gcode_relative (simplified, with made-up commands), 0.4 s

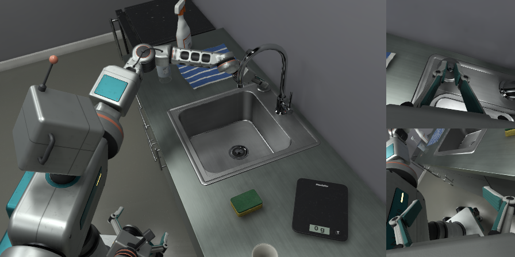R 359 -61 1036, -5 87 -48, 84 -22 -49, 144. L 731 746 947, 60 37 -71, 53 -85 0, 19. Camera 684 -621 1994, -16 70 -69, 99 12 -11

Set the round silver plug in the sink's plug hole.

T1 G91 G1 X0.0 Y0.0 Z0.0 A0.0 B0.0 C0.0 S144.0
T2 G91 G1 X-4.7 Y-3.2 Z20.2 A0.0 B0.0 C0.0 S0.0
